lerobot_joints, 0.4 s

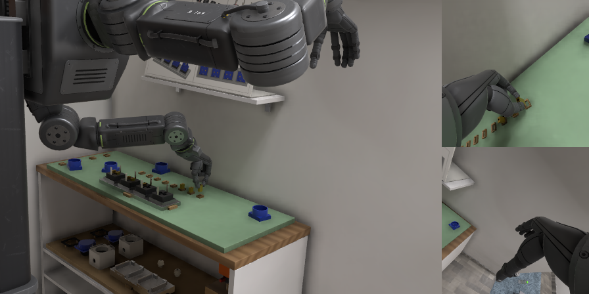R joints -61 81 88 125 85 -81 27, 400 -405 455, 0 0 -100, 100 0 0, 81, tips 13 -10 103, 18 89 104, 3 90 105, -11 90 102, -24 88 86. L joints 16 5 -39 86 -11 -68 44, 514 31 56, 1 0 -100, -100 -3 -1, 3, tips 13 -28 104, 13 -50 104, 5 -37 58, -8 -34 51, -18 -34 46. Torso joints 918. Base. Camera -501 -945 550, 72 64 -26, 68 -73 6
{"right_j1.pos": -60.8, "right_j2.pos": 81.5, "right_j3.pos": 87.6, "right_j4.pos": 124.7, "right_j5.pos": 85.2, "right_j6.pos": -81.0, "right_j7.pos": 26.5, "right_grip.pos": 100, "right_thumb_x.pos": 12.5, "right_thumb_y.pos": -10.4, "right_thumb_z.pos": 103.3, "right_index_x.pos": 17.7, "right_index_y.pos": 89.0, "right_index_z.pos": 104.3, "right_middle_x.pos": 3.3, "right_middle_y.pos": 89.6, "right_middle_z.pos": 105.3, "right_ring_x.pos": -10.5, "right_ring_y.pos": 89.9, "right_ring_z.pos": 102.2, "right_little_x.pos": -23.7, "right_little_y.pos": 87.8, "right_little_z.pos": 85.8, "left_j1.pos": 16.4, "left_j2.pos": 4.7, "left_j3.pos": -38.7, "left_j4.pos": 86.0, "left_j5.pos": -11.4, "left_j6.pos": -67.6, "left_j7.pos": 43.9, "left_grip.pos": 3, "left_thumb_x.pos": 12.8, "left_thumb_y.pos": -28.1, "left_thumb_z.pos": 104.0, "left_index_x.pos": 13.2, "left_index_y.pos": -49.9, "left_index_z.pos": 104.5, "left_middle_x.pos": 5.3, "left_middle_y.pos": -37.0, "left_middle_z.pos": 57.8, "left_ring_x.pos": -8.1, "left_ring_y.pos": -34.1, "left_ring_z.pos": 51.2, "left_little_x.pos": -18.0, "left_little_y.pos": -33.9, "left_little_z.pos": 46.3, "t1.pos": 918.1, "forward.pos": 0.0, "left.pos": 0.0, "turn_left.pos": 0.0}

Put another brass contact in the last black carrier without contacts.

{"right_j1.pos": -60.8, "right_j2.pos": 81.4, "right_j3.pos": 87.6, "right_j4.pos": 124.8, "right_j5.pos": 85.2, "right_j6.pos": -81.1, "right_j7.pos": 26.5, "right_grip.pos": 100, "right_thumb_x.pos": 12.5, "right_thumb_y.pos": -10.3, "right_thumb_z.pos": 103.3, "right_index_x.pos": 17.8, "right_index_y.pos": 89.0, "right_index_z.pos": 104.3, "right_middle_x.pos": 3.3, "right_middle_y.pos": 89.6, "right_middle_z.pos": 105.3, "right_ring_x.pos": -10.6, "right_ring_y.pos": 89.9, "right_ring_z.pos": 102.2, "right_little_x.pos": -23.7, "right_little_y.pos": 87.8, "right_little_z.pos": 85.8, "left_j1.pos": 8.3, "left_j2.pos": 9.0, "left_j3.pos": -39.6, "left_j4.pos": 104.9, "left_j5.pos": -13.0, "left_j6.pos": -77.5, "left_j7.pos": 42.9, "left_grip.pos": 0, "left_thumb_x.pos": 13.1, "left_thumb_y.pos": -30.8, "left_thumb_z.pos": 103.2, "left_index_x.pos": 13.2, "left_index_y.pos": -47.5, "left_index_z.pos": 103.7, "left_middle_x.pos": 5.2, "left_middle_y.pos": -36.8, "left_middle_z.pos": 57.8, "left_ring_x.pos": -8.1, "left_ring_y.pos": -34.0, "left_ring_z.pos": 51.5, "left_little_x.pos": -17.4, "left_little_y.pos": -33.4, "left_little_z.pos": 46.8, "t1.pos": 918.2, "forward.pos": -0.1, "left.pos": 0.1, "turn_left.pos": 0.0}
